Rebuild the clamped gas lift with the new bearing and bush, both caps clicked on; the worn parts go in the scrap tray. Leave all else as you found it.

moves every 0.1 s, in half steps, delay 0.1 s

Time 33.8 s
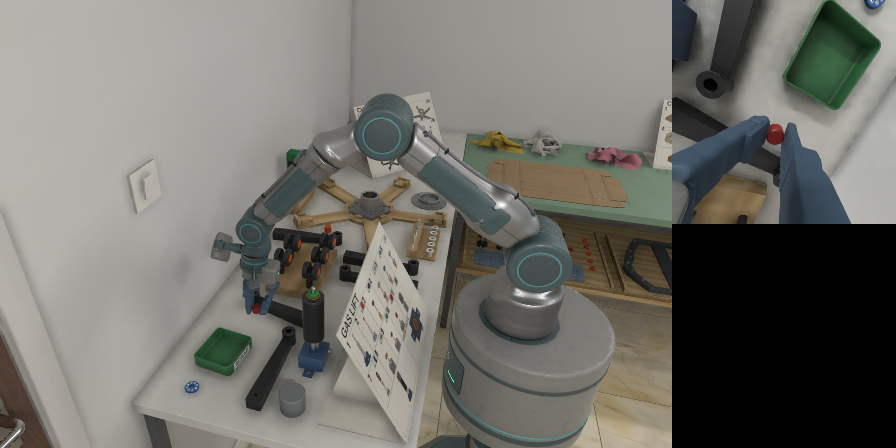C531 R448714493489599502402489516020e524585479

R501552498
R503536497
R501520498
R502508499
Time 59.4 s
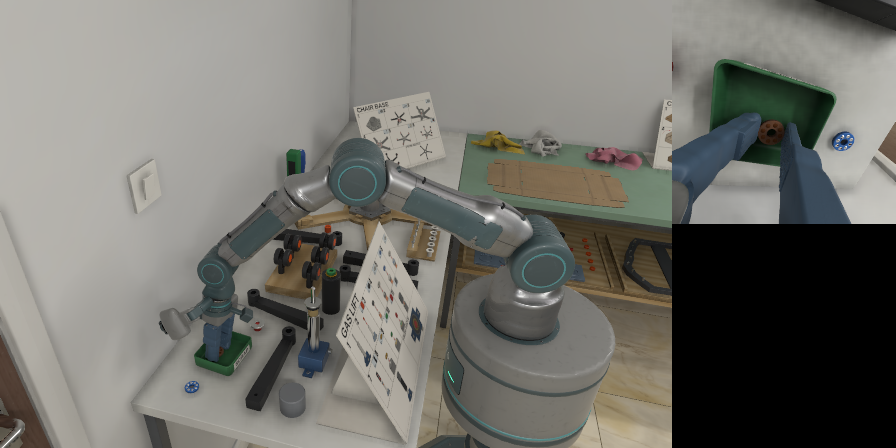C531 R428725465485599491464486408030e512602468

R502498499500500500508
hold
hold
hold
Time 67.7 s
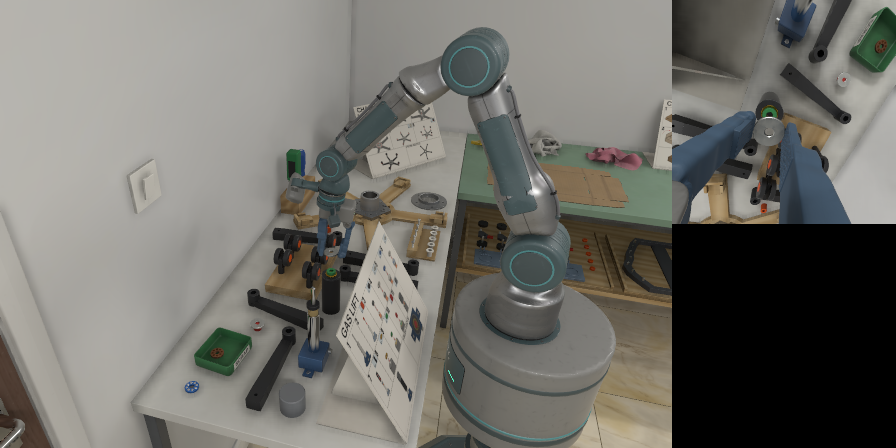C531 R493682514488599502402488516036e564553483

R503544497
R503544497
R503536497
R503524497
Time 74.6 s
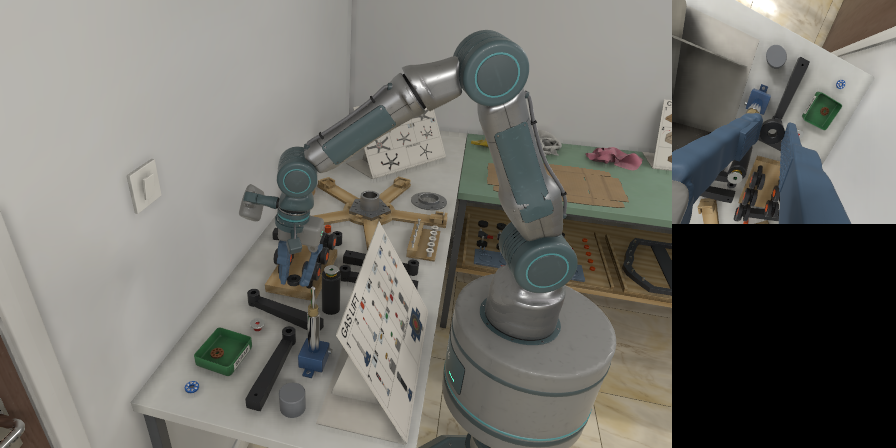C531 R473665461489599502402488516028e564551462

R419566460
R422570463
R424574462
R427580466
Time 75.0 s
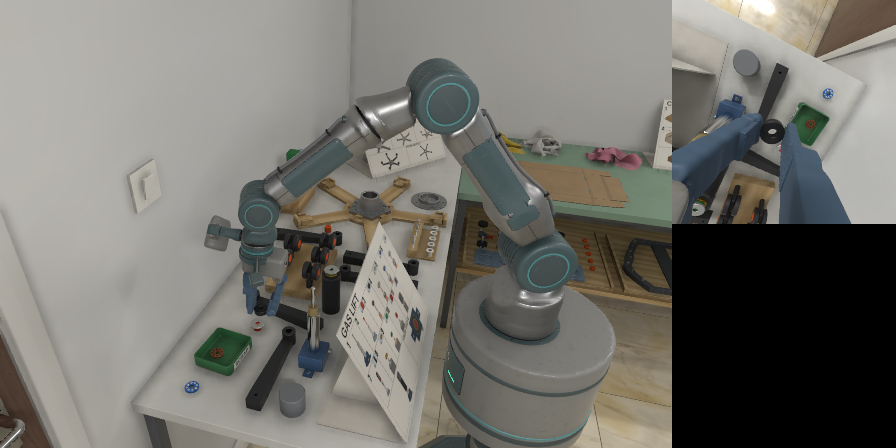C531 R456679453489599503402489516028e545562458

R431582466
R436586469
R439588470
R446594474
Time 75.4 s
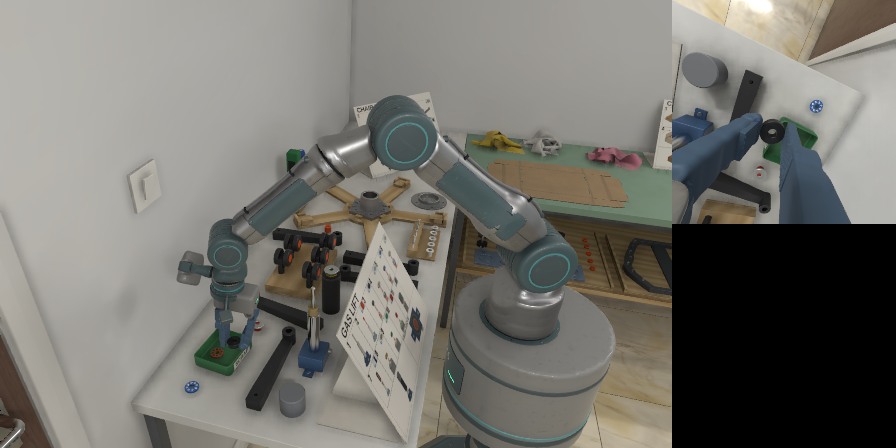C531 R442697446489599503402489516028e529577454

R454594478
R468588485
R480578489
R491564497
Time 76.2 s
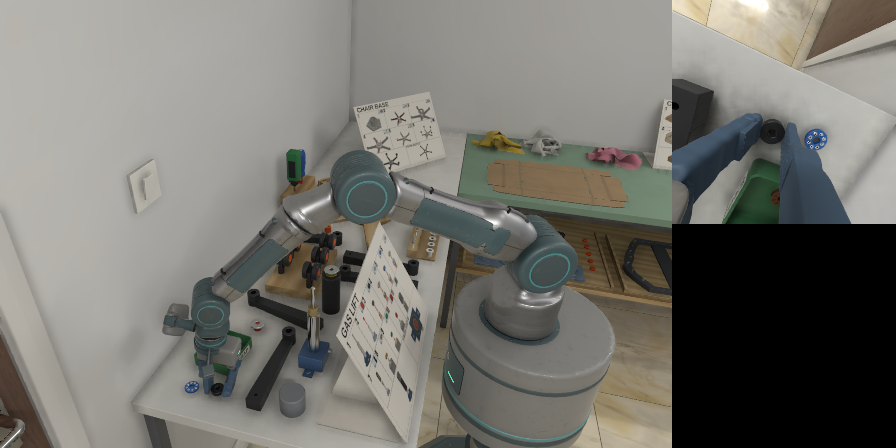C531 R432725441488599502402488516028e514601450

R503500501500500500510
hold
R503498501500500500508
hold
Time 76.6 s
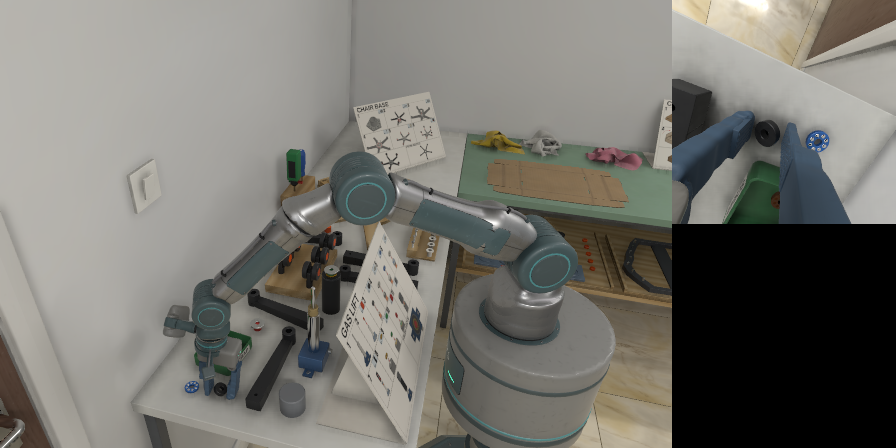C531 R432726441488599502402488516038e513601450

hold
hold
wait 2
R500482500
R499462503
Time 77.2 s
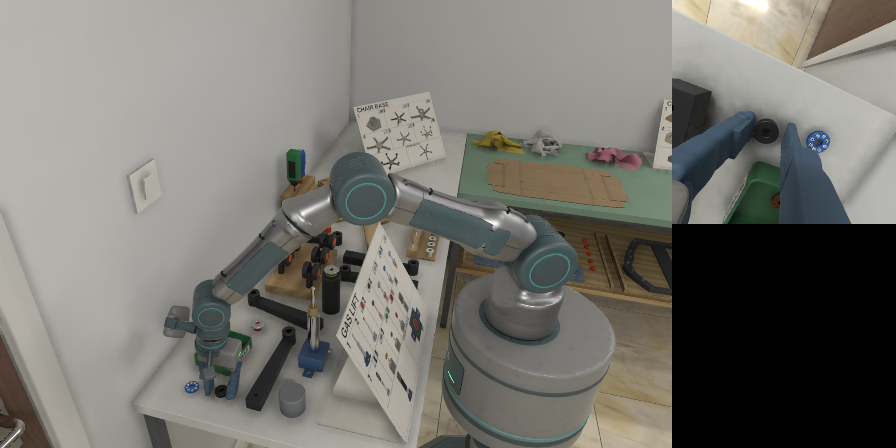C531 R432726441488599502402488516036e513602450

R506432505
R519412509499500498500
R534396516499500496500
R547394523
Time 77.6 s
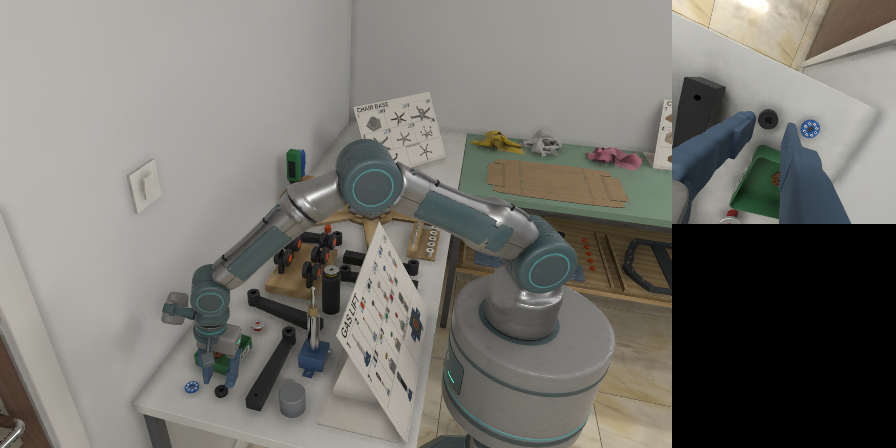C531 R433715442488599502402488516036e517594451

R558396526499500496500
R565400529500500494496
R570406532500500494500
R572410534500500494500
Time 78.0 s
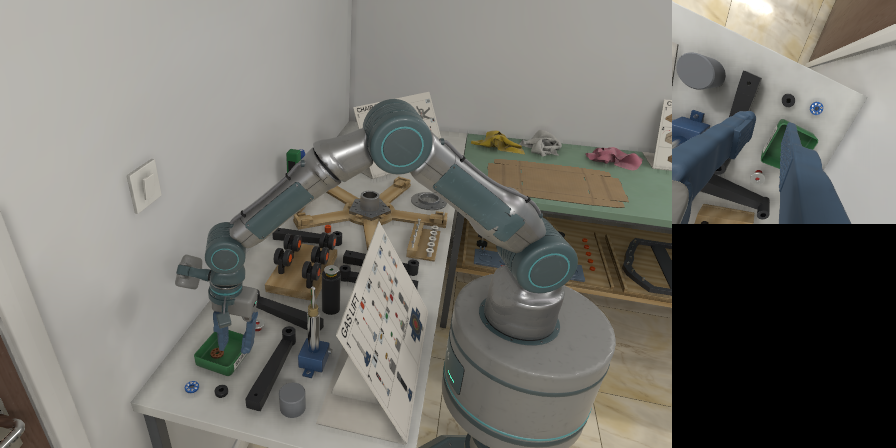C531 R444694447490600501402490516036e529577455

R576412535498500494500
R580416537498500492500
R584420538500500492500
R588426540
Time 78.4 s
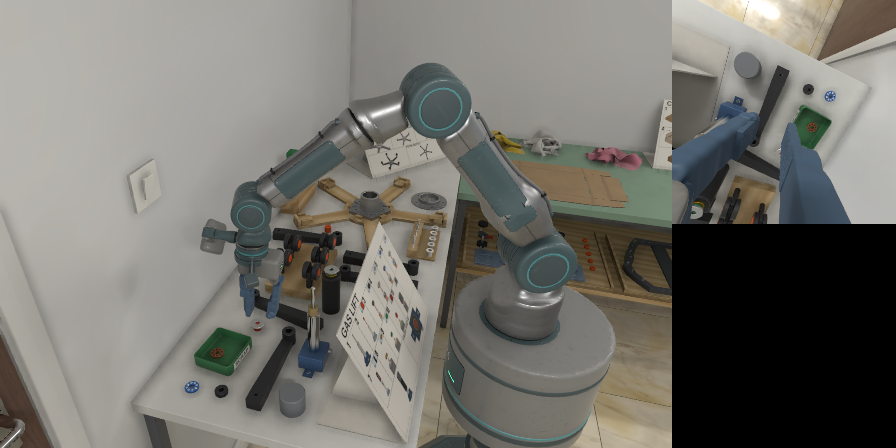C531 R459676454493600500402493516032e545562459

R589438541501500494500
R589454542
R577486536
R563518528499500496500
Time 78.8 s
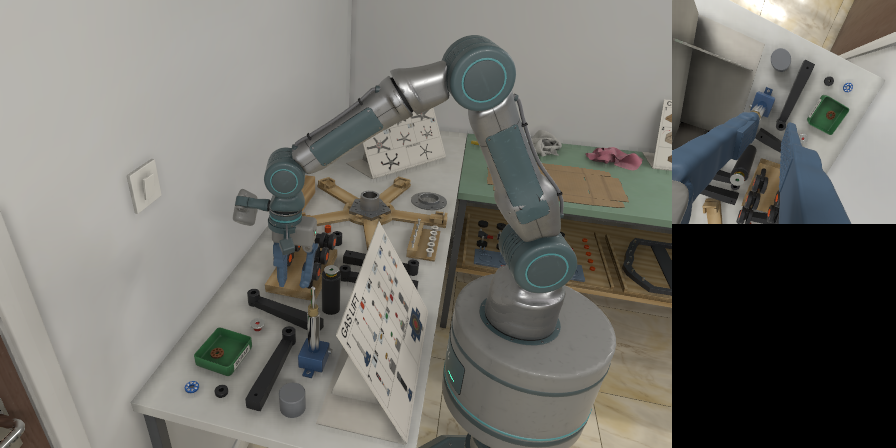C531 R477664462496600500401496516032e562552463

R538556517
R516580507
R504584501502500498500
R504570499
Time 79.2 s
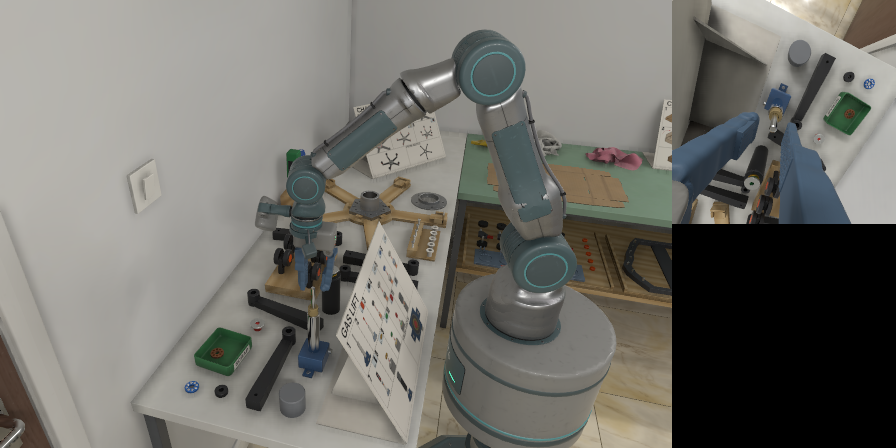C531 R485673466498600500401498516032e562552464

R506552499
R506540499
R506528499
R504518499
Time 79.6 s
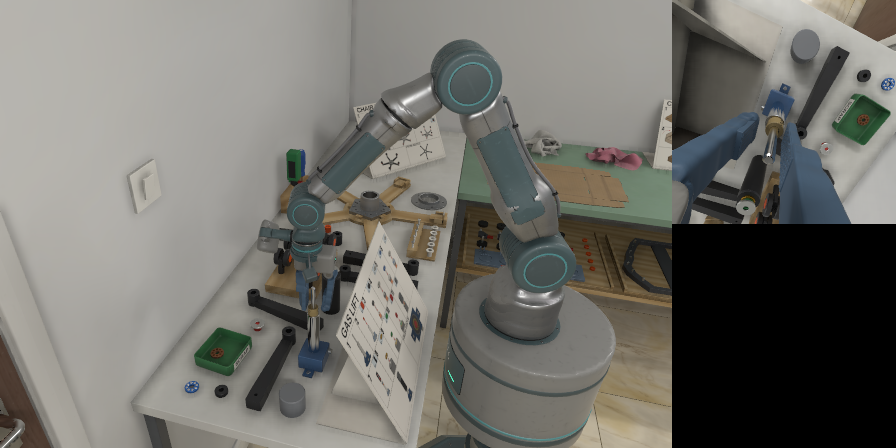C531 R486686466499600501401498516032e555556464

R504508499
hold
hold
R502498500500500500485
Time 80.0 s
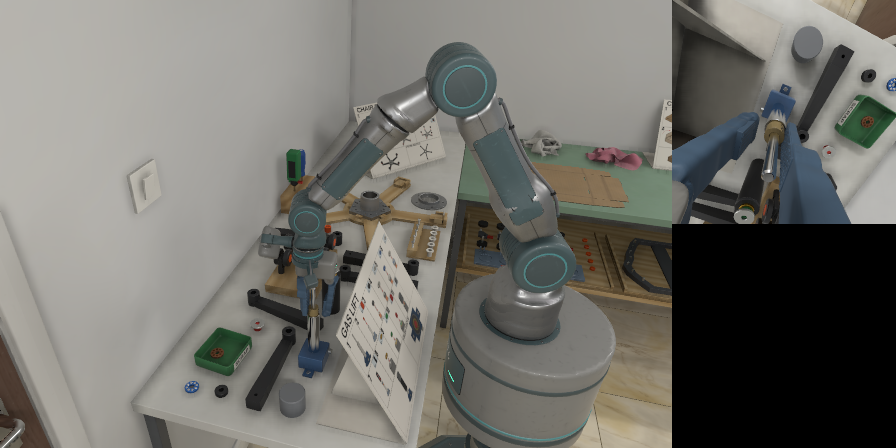C531 R486689466498600501401498516032e554556464

hold
hold
hold
hold
R502498502500500500492
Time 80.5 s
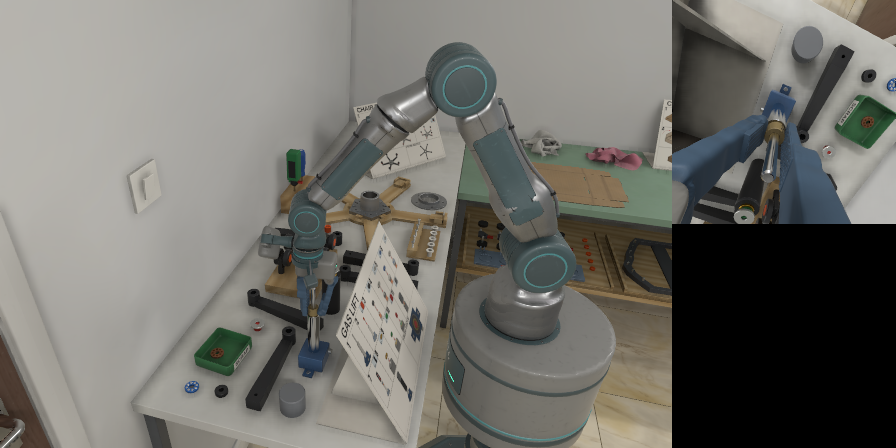C531 R486689466498600501401498516022e554557464

hold
hold
hold
R502480500
R502460500
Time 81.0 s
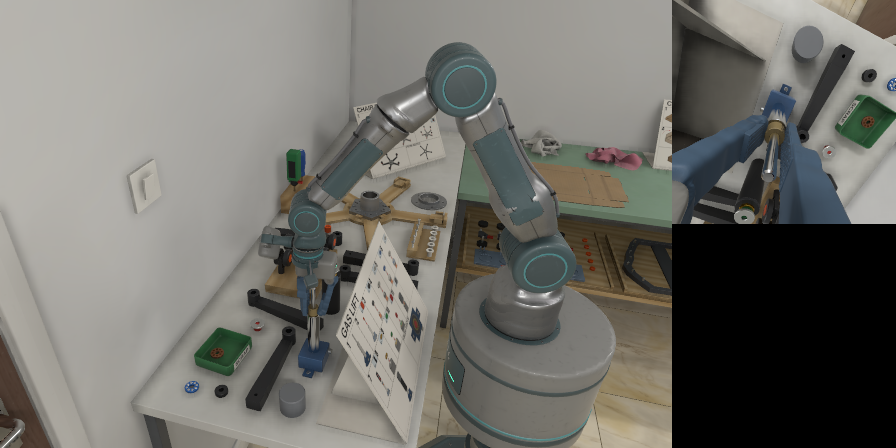C531 R486689466499600501401499516022e554557464

R502434500
R500414500
R500402500
R500400500500498500500
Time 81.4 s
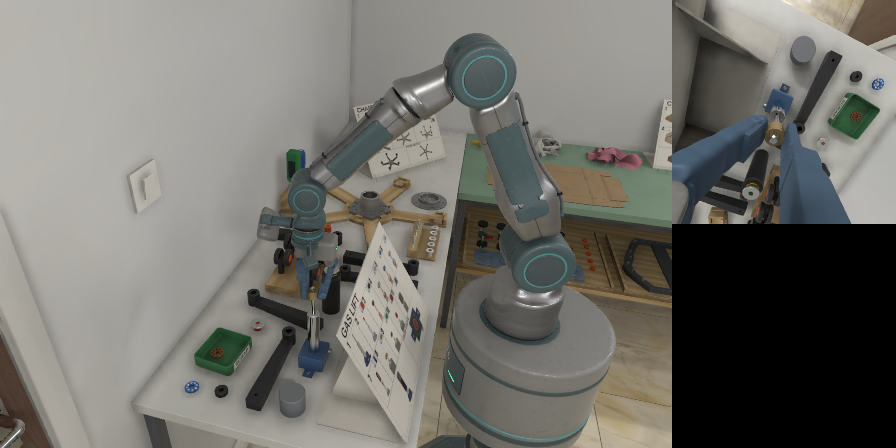C531 R486675466498600500401498516022e561553464

R490398500500488500500
R475400498500476500500
R449424496500468498500
R425458494500464498500
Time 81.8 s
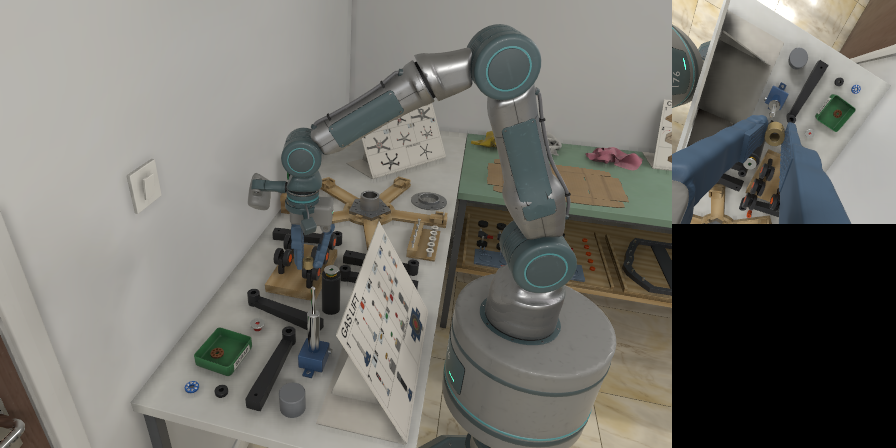C531 R483654466498600500400498505022e570549464

R412500494500462500500
R414528493500462502500
R426544494500460502500
R434550495500460502500
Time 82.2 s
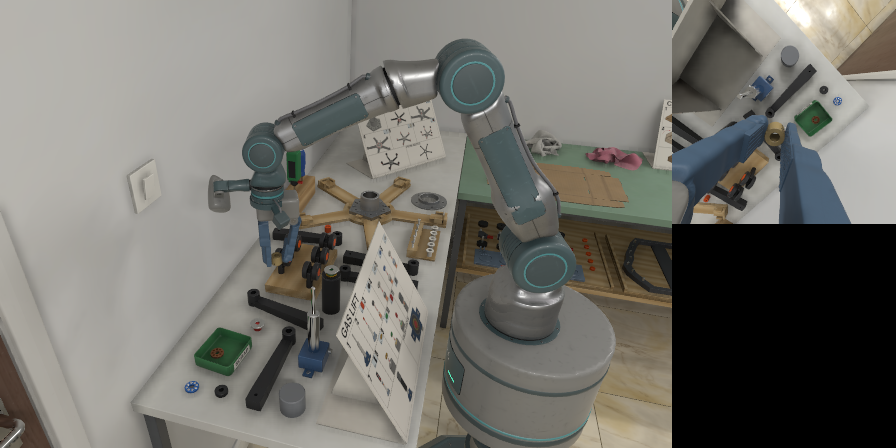C531 R465655465499600500402499479022e557555464

R441556496500460502500
R447560495499460502500
R452564495499460502500
R455566496499460502500
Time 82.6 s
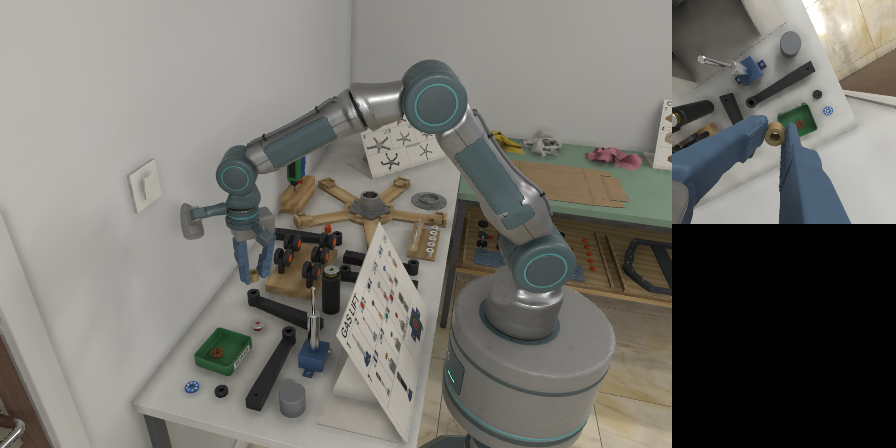C531 R453667464499600500412499452022e543564464

R458570496499460502500
R461572497499460502500
R466576498499462502500
R469580498500462503500
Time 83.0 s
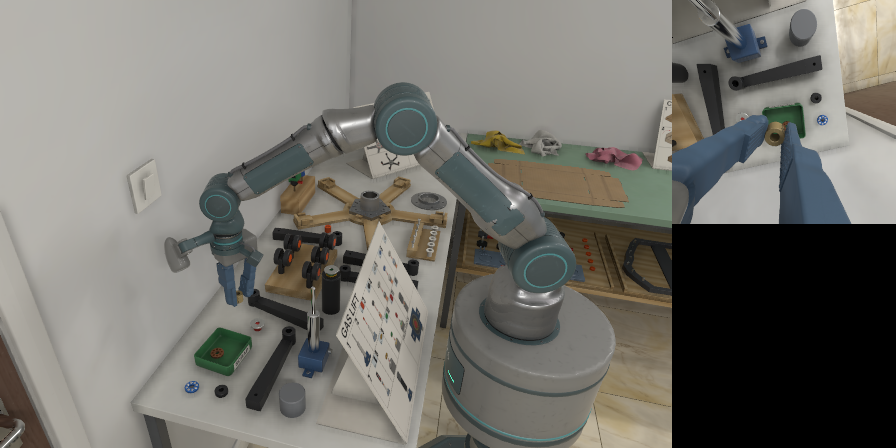C531 R444682463499600499430499429022e532574463

R473590498501460501500
R477596498500462500500
R483594500500468500500
R491582501499474503500
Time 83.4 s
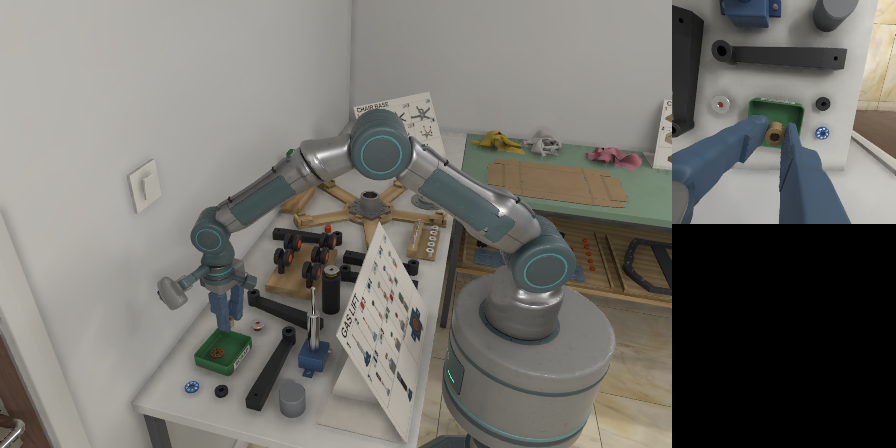C531 R438701463500600499452499413022e522586463

R497560499499482503500
R502536499499490503500
R502514499
R502502499500500500500
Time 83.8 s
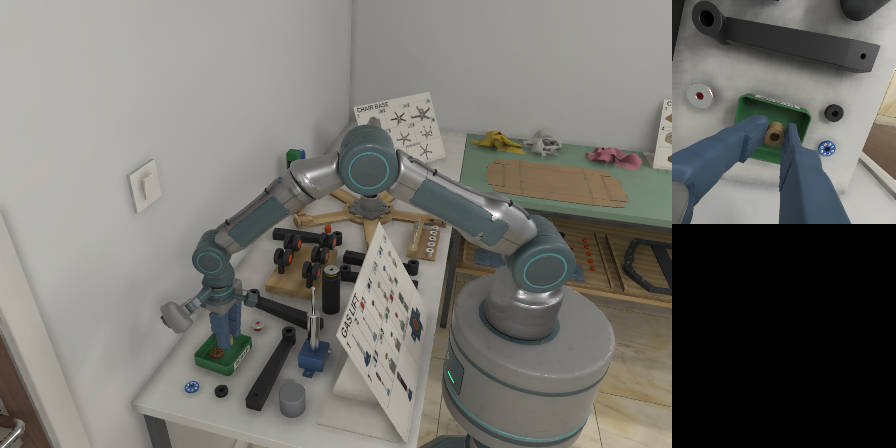C531 R437712463499600498462498407022e517593464

hold
hold
R503508501
R503518501
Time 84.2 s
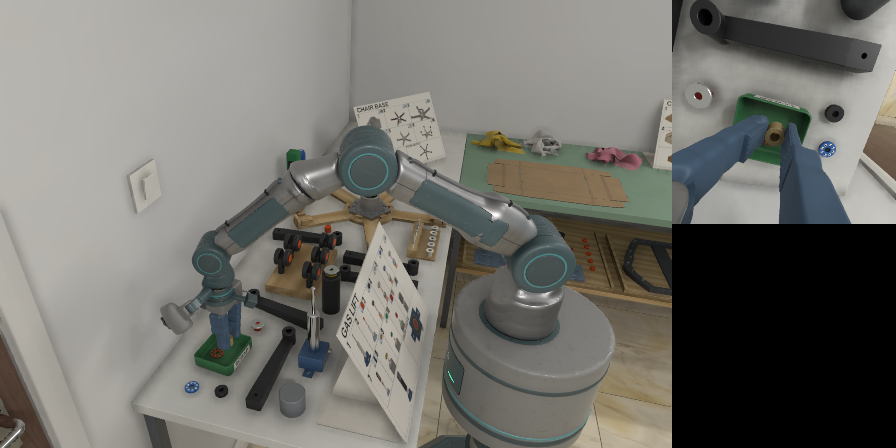C531 R437713463499600498462498408022e516594463

R502534499
R502542499500498500500
R502542499
R503534501501500502500
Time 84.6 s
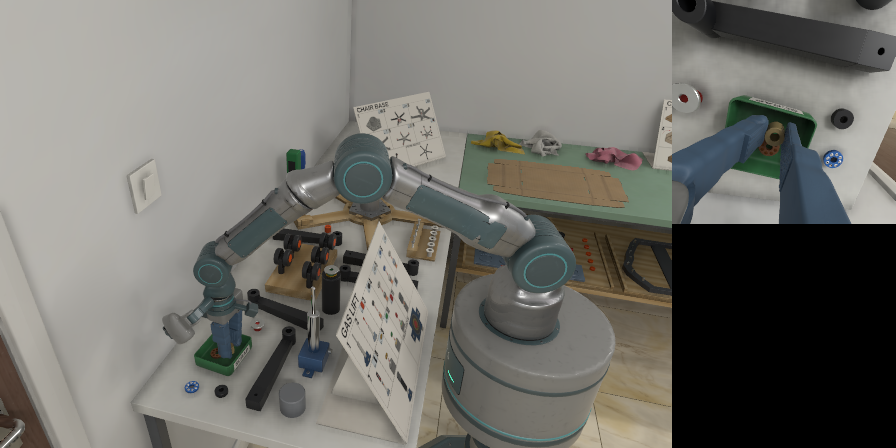C531 R437720463500600498462498407022e514598463

R502520499
R504512498
R502504499
R503500501500500500510
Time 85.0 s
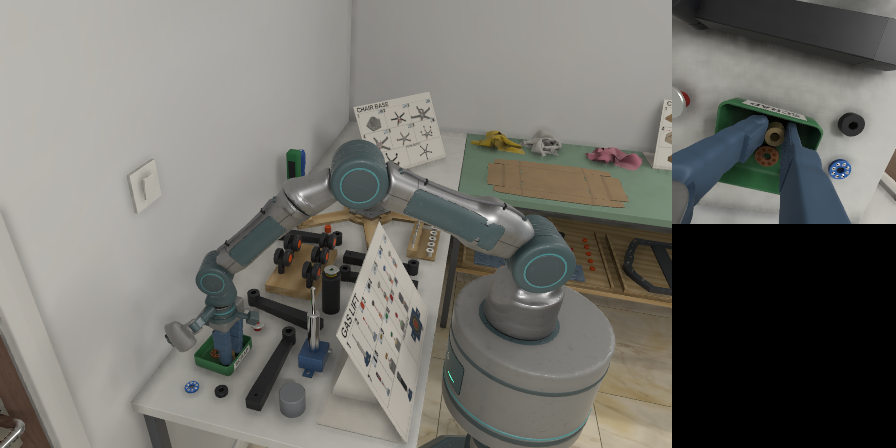C531 R437725462499600499462499407022e513601463

R503496501500500500508
hold
hold
hold
